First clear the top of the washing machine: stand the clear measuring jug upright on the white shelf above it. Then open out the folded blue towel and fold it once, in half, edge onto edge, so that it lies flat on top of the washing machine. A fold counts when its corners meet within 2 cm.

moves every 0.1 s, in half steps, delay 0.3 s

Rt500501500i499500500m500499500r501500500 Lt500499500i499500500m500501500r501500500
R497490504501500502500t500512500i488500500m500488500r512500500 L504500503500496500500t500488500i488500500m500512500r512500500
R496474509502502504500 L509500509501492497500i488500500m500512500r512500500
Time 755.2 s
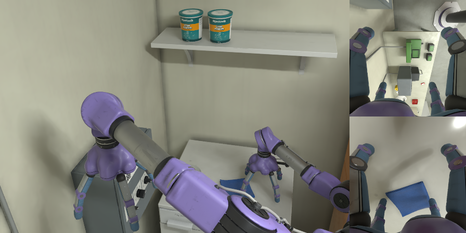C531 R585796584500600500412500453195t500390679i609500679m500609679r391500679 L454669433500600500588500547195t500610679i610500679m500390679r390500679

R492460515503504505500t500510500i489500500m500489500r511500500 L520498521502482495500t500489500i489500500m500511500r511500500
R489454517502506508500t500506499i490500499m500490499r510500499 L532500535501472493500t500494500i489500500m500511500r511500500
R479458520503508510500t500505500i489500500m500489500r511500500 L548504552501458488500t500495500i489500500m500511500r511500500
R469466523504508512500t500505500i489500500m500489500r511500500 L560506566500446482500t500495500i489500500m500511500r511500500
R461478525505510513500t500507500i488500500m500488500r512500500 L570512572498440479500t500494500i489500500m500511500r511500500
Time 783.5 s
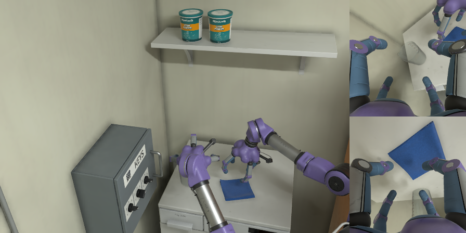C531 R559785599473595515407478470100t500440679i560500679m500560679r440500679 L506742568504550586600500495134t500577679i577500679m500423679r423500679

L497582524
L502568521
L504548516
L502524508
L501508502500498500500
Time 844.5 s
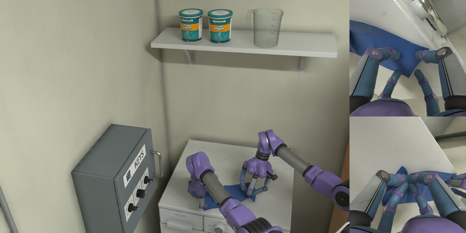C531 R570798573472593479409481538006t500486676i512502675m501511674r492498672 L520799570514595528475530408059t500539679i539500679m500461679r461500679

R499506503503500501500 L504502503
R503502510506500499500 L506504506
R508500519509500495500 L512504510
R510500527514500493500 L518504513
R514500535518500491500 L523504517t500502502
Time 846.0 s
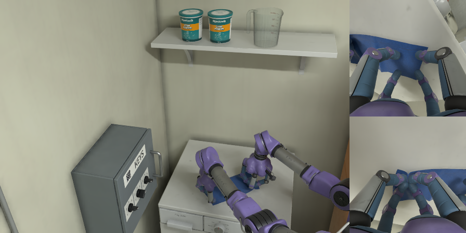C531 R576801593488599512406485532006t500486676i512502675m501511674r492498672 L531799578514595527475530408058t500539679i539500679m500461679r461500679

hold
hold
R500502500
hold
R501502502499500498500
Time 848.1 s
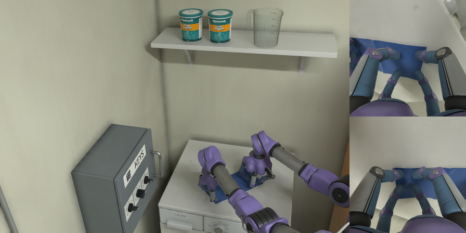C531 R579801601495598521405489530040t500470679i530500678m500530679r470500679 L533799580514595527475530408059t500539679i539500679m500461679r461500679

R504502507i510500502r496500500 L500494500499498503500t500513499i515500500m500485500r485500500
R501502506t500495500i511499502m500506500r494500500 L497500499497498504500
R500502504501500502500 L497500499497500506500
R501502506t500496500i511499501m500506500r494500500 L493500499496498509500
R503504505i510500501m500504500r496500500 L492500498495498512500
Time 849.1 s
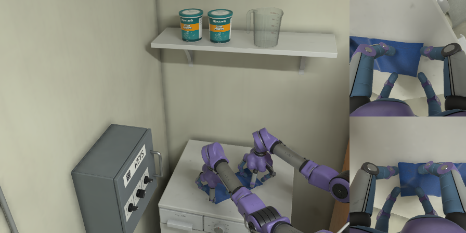C531 R580800604494598520406488530066t500457679i547500678m500543679r457500679 L531797579505597524474524406088t500554679i554500679m500446679r446500679

R503504505t500496500m500504500r496500500 L494502497495498512500
R503504505501500502500t500494500i511499501m500505500r495500500 L493502499496498509500
R503504505t500496500r496500500 L496500500497498506500
R503504505i508500501
Ri505499501
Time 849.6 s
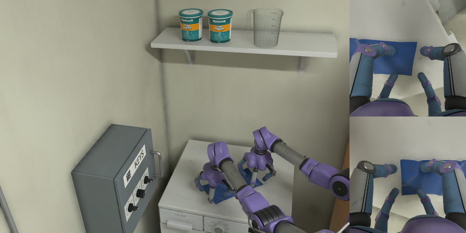C531 R581800605494598520406488530080t500450679i555500679m500550679r450500679 L528798578493598519474517405088t500554679i554500679m500446679r446500679

Ri503499501m500501500
Ri501499501
Ri500499502
Rt500503500i498500501m500497500r503500500 L500502500m500501499r502500499
R497504495i496500500 L502504499501500502500t500497499i495500499m500506498r506500498
R497506490t500505500i494500500m500495500r505500500 L504506498499500503500t500497500i497500500m500503500r503500500
R496506488i494500500r504500500 L506508499i496500500m500504500r504500500
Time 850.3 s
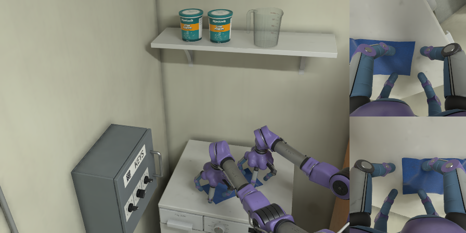C531 R581800606493598519406487531088t500446679i559500679m500554679r446500679 L527798578490598518474515405088t500554679i554500679m500446679r446500679

R495504491t500505500i495500500m500495500r505500500 L506510499497500504500i500500501m500500501r499500501
R497504495i495500500r504500500 L506510499t500498499i496500499m500504499r504500499
R497504495i496500500 L504506500499500503500t500500501i501500500m500499500r499500500
R498502496i499500500m500498499 L502504499
Rt500504499i495500499m500493498r506500498 Lt500501501
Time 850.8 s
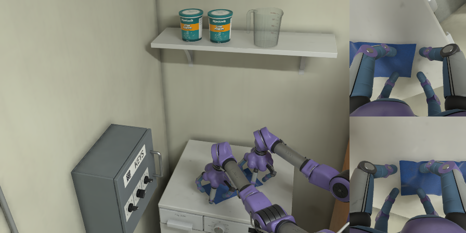C531 R580800604493598519406487531075t500453679i550500679m500548679r452500679 L528800578487598517474513404081t500551679i550500679m500450678r450500679

Rt500500501i499500501m500499500r501500500
Rt500499501i499500501m500501501
Rm500503501
Rt500502500i498500501m500499501r501500501 Lt500497500i499500501m500502501r502500501
R499502498t500504499i497500499m500496499r503500499 L502502499t500496499i497500500m500503500r504500500
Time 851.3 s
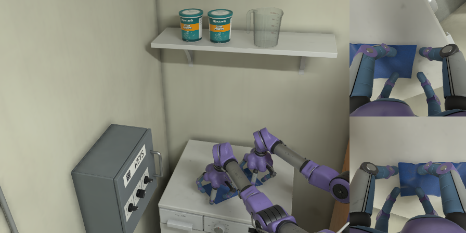C531 R580801604493598520406487530067t500456679i545500678m500543678r457500678 L529800577487598517473513404082t500551679i550500678m500450678r450500679

R500502496i498500500m500497500r502500500 L504502498i499500500m500501500r502500500
R499504494501500497500t500503499i497500499m500497499r503500499 L506502499t500497499i498500499m500503499r503500499
R497502495t500504499i495500499m500495499r506500499 L506502499t500496499i495500499m500506499r506500498
R496502493t500504500i497499501m500496500r504500500 L506502499t500496500i497500500m500504500r505500500
R497502495m500496501r503500501 L506502499t500497501i498500501m500503501
R497502495t500503501i498500501m500497501r503500501 L506500499t500497501i498500501m500503501r502500501
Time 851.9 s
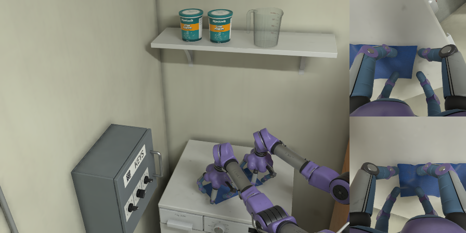C531 R580801603494598520406488530064t500458678i541501678m500542679r458500678 L530801577487598517474513404076t500547678i547500678m500452678r453500679

R497502495t500504500i497500501m500496500r504500500 L506502499t500496500i498500501m500504500r503500500
R499502494t500502499i498500499m500496498r504500498 L506502499498500501500t500497500i497500501m500504500r503500500
Rt500505498i494500498m500492497r508500497 Lt500498499i498500500m500504499r503500499
Ri494500498m500492497 Lt500495498i494500498m500508497r508500497
Rt500504499 Lr507500498
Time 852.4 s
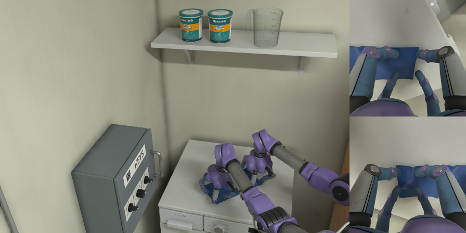C531 R580801601494598520405488530053t500464679i535500678m500536679r464500679 L531801577487598517473513404064t500542679i542500678m500458679r458500679

Lt500496499
Lm500502500
Rt500501500i499500500m500499500r501500500 Li498500500m500501500r502500500
Rt500502500i498500500m500498500r503500500 Lt500498500i497500500m500502500r502500500
R499500498501500497500t500504499i495500498m500495498r505500498 L502500499502500499500t500496499i494500498m500506498r505500498
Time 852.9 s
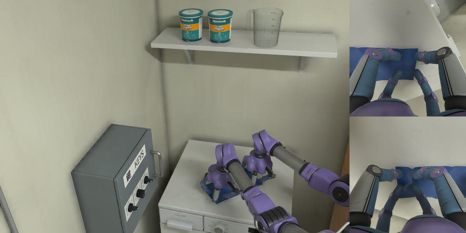C531 R580801601494598520405488530038t500469677i528500676m500527676r471500676 L532801577486598516473512404049t500535677i535500676m500467676r467500676

R497500495503500496500t500504499i495500498m500495498r506500498 L504502498t500495499r506500498
R496500493t500504499i495500498m500495498r505500498 L505504497t500496499i495500498m500506498r506500498
R497502495501500497500 L506504499t500499500i499500500m500501500r501500500
R497502495501500497500i497500500m500497500r502500500 L506502499t500501503i504500504m500496504r496500504
R496500493503500496500t500502500r502500500 L506500499
Ri498500500m500498500 Li502500503
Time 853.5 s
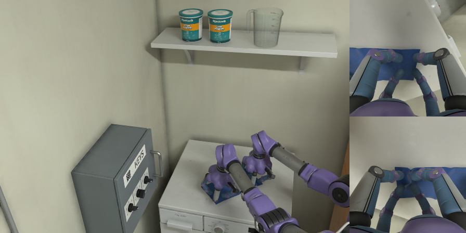C531 R579801600496598521405489530029t500474676i523500674m500522674r477500674 L532801576487598517473513404039t500530676i529500675m500472674r472500675

Rt500502500i498500500m500498500r502500500 Lt500499500i499500500m500501500r501500500
Rt500502500i498500500m500498500r502500500 Lt500496498i494500498m500507497r508500497
Ri498500500m500498500r503500500 Lt500493497i490500496m500511495r512500495
Rt500502500i498500500m500498500 Li492500497
Rt500502499i498500499m500498499r503500499 L500500500t500497499m500505498r505500498
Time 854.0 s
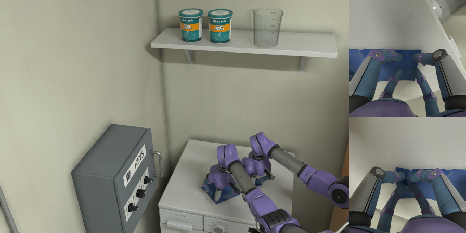C531 R579801599498597522405491530022t500477676i520500674m500519674r480500674 L533801576487598517473513404042t500530678i531500678m500469678r469500678

Rt500502499i498500499m500498499 Lt500507503i508500504m500491504r490500504
Rt500502500i498500500m500498500 Lm500490505r489500505
Ri498500500r501500500
hold
Ri499500500 Lt500502501i503500501
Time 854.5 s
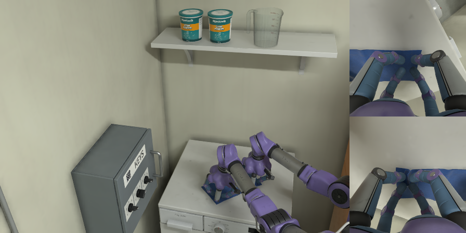C531 R579801599498597522405491530017t500480675i517500674m500516673r483500673 L533802576487598517473513404034t500528677i526500676m500474676r475500676

Rt500503499i496500499m500496499r504500499 Lt500502501
R499500498t500509496i488500494m500488494r512500494 Lt500503501
R498500496498500501500t500511494i485500491m500485491r515500492 Li503500501
R500502496497500504500t500509495i487500492m500487492r513500493
R503500496t500508496i488500493m500488493r511501494 Li504499502
R503500496497500504500
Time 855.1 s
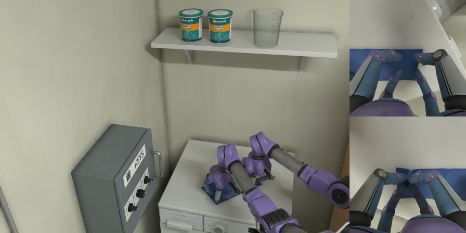C531 R579801599498597522405491530006t500485674i511500672m500511672r489499672 L534801576487598517473513404042t500531678i530500678m500469679r469500679

R501498497498500505500m500488493 Lt500503501
R504500498497500506500t500508495i487500492m500487492r511501493 Li504499502
R504502498497500506500
R504500498t500509495 Lt500502501
R504502498499500503500 Li505499502
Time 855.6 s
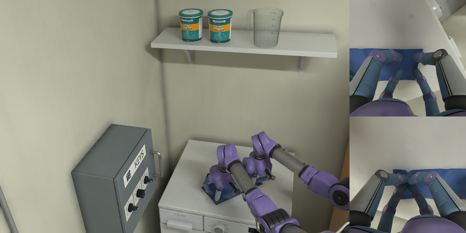C531 R579801598494598520406488530004t500486674i511500672m500510673r491499672 L533801576487598517473513404043t500532679i531500679m500469679r469500679

R502500499
hold
hold
Rm500486492 L498500501496500505500t500505501i508499501m500497500r497500500
L497498504496500509500t500508501i512499501m500494500r494500500
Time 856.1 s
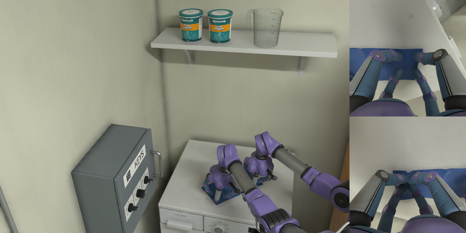C531 R579801597491598519406485531004t500487674i511501672m500510673r491499672 L533801576487598517473513404044t500532679i531500679m500469679r469500679

R500500500i486499492 L497498504496500509500t500508501i512499501
Rr512501493 L496498502497500506500t500504500i511499501m500494500r494500500
L495498503t500501499i510500501
Rm500486491 L495500503499500503500t500503499i511500501m500494500r494500500
R500498500 L494500501
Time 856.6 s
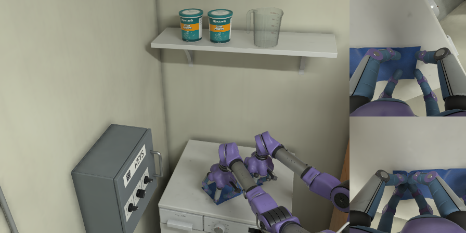C531 R579801597491598519406485531004t500486674i511501673m500510673r491499672 L533801577483597514473509404055t500539680i537499679m500464679r465500679

R500496500t500510494 L494502501500500500500t500505500i511501501m500494500r494500500
R498492501 L494502501502500499500
R498490501 L494502501502500499500t500505500i510501501m500495500r494500500
R498486501 L494502501503500496500i508501501m500496500r496500500
R498486501 L491502500502500495500t500505500i510501501m500495500r495500500
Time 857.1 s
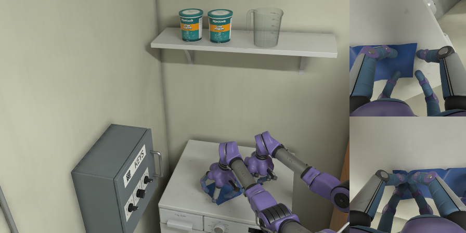C531 R579801597491598519406485531004t500486674i511500673m500510673r491498672 L531800577481597513473508404068t500544679i548499679m500457679r457500679

R496486502 L491504500503500494500m500496500r496500500
R498488501 L491504500503500494500i506501501
R498490501 L495504498504500495500i503501501
R498494501 L497504499503500496500
Li500501500
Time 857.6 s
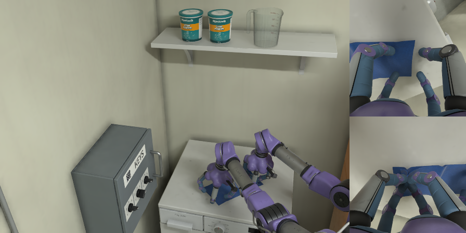C531 R579798598491598519406485530004t500486674i511500673m500510673r491498672 L529800577485598515473511404080t500550679i555500679m500450679r450500679

R500500500 Li499501500
Li498501500
Li497501501
Li497501501
Li497501501
hold
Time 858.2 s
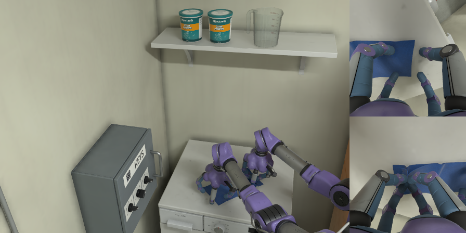C531 R579796598491598519406485530004t500486674i511500673m500510673r491498672 L529800577488598517474513404082t500551679i555500679m500449679r449500679

hold
Li499500500
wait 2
L500502500502500499500
Lt500498499i497500499m500502499r503500499
L502502499502500499500t500495498i493500498m500506498r507500498
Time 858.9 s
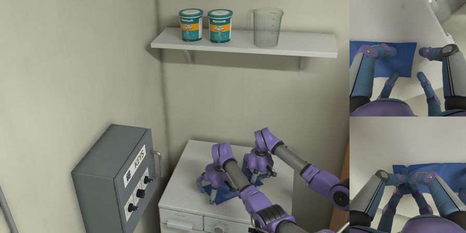C531 R579796598491598519406485530004t500486674i511500673m500510673r491498672 L529800577488598517474513404082t500551679i550500679m500449679r449500679

L504502498t500495500i496500500m500504500r505500500
L506502499
L506502499t500498501i497500501m500502501r502500501
L506502499t500497501m500503501r503500501
L508502498t500495500i496500500m500504500r504500500
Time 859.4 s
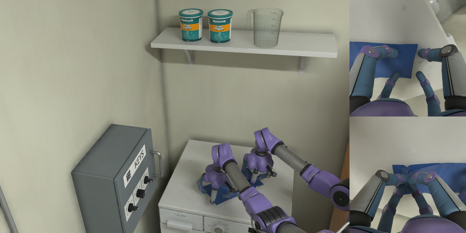C531 R579796598491598519406485530004t500486674i511500673m500510673r491498672 L530801577489598518474514405073t500546679i545500678m500453678r454500678

L508504498m500504500r505500500
L508504498t500494500i496500500m500505500r505500500
L506504499i497500501m500505500r505500500
L506502499m500505500
Lt500498499i497500499m500504499r504500499
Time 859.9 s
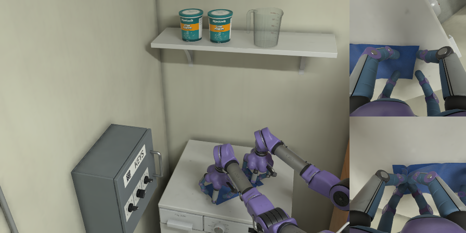C531 R579796598491598519406485530004t500486674i511500673m500510673r491498672 L531801577489598518474514405063t500540679i540500678m500458679r459500679

Lt500495498i495500498m500506498r507500498
hold
hold
Lt500499500i499500500
Lt500501501m500500501r500500501
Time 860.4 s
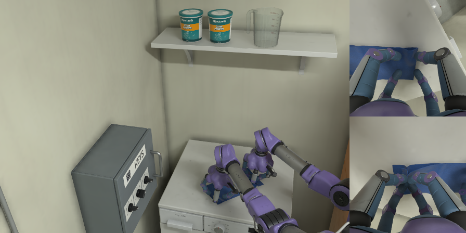C531 R579796598491598519406485530004t500486674i511500673m500510673r491498672 L532801576489598518474514405048t500533677i533500677m500466677r467500677

Li501500501m500499501
L500500500t500498499i497500499m500502499r502500499
L504500500t500496499i496500499m500504498r504500498
L506502499498500501500r504500498
L508502498
L506500499499500503500t500499500i498500500m500502500r502500500
L506500499499500503500m500502500
L506500499499500503500t500499500i498500500
